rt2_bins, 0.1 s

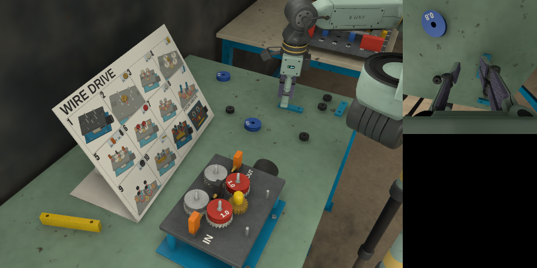R 475 -178 886, 0 1 -100, 27 -96 -1, 40. Base. Camera 263 681 1467, 38 -66 -65, -87 -49 0

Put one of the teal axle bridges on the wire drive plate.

0 125 119 124 128 127 115 170 128 128 128
